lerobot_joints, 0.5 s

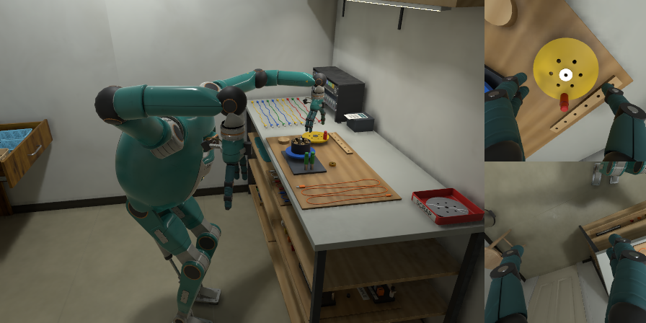R joints 52 133 -25 100 -51 90 96, 367 -485 296, 0 0 -100, 0 100 0, 126, tips 0 -75 146, 12 74 147, -12 74 147. L joints 88 83 -64 62 -84 88 59, 557 532 96, 0 -1 -100, 52 85 0, 115, tips 0 67 146, 12 -66 147, -12 -66 147. Torso joints 402. Base. Camera 569 -1283 785, -20 87 -45, 98 21 -2
{"right_j1.pos": 51.9, "right_j2.pos": 132.7, "right_j3.pos": -25.0, "right_j4.pos": 100.4, "right_j5.pos": -51.4, "right_j6.pos": 90.1, "right_j7.pos": 96.2, "right_grip.pos": 100, "right_thumb_x.pos": 0.0, "right_thumb_y.pos": -74.9, "right_thumb_z.pos": 145.6, "right_index_x.pos": 11.5, "right_index_y.pos": 73.6, "right_index_z.pos": 146.7, "right_middle_x.pos": -11.5, "right_middle_y.pos": 73.6, "right_middle_z.pos": 146.7, "left_j1.pos": 88.3, "left_j2.pos": 83.1, "left_j3.pos": -64.0, "left_j4.pos": 61.9, "left_j5.pos": -84.0, "left_j6.pos": 87.7, "left_j7.pos": 58.6, "left_grip.pos": 92, "left_thumb_x.pos": 0.0, "left_thumb_y.pos": 66.7, "left_thumb_z.pos": 146.1, "left_index_x.pos": 11.5, "left_index_y.pos": -65.9, "left_index_z.pos": 147.1, "left_middle_x.pos": -11.5, "left_middle_y.pos": -65.9, "left_middle_z.pos": 147.2, "t1.pos": 402.5, "forward.pos": 0.0, "left.pos": 0.0, "turn_left.pos": 0.0}

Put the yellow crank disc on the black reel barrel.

{"right_j1.pos": 51.9, "right_j2.pos": 132.7, "right_j3.pos": -25.0, "right_j4.pos": 100.3, "right_j5.pos": -51.4, "right_j6.pos": 90.1, "right_j7.pos": 96.2, "right_grip.pos": 100, "right_thumb_x.pos": 0.0, "right_thumb_y.pos": -74.9, "right_thumb_z.pos": 145.6, "right_index_x.pos": 11.5, "right_index_y.pos": 73.6, "right_index_z.pos": 146.8, "right_middle_x.pos": -11.5, "right_middle_y.pos": 73.6, "right_middle_z.pos": 146.8, "left_j1.pos": 82.8, "left_j2.pos": 80.8, "left_j3.pos": -64.8, "left_j4.pos": 61.7, "left_j5.pos": -84.5, "left_j6.pos": 81.0, "left_j7.pos": 58.4, "left_grip.pos": 100, "left_thumb_x.pos": 0.0, "left_thumb_y.pos": 85.6, "left_thumb_z.pos": 139.2, "left_index_x.pos": 11.5, "left_index_y.pos": -84.9, "left_index_z.pos": 140.1, "left_middle_x.pos": -11.5, "left_middle_y.pos": -84.9, "left_middle_z.pos": 140.2, "t1.pos": 402.5, "forward.pos": 0.2, "left.pos": -0.1, "turn_left.pos": 0.0}
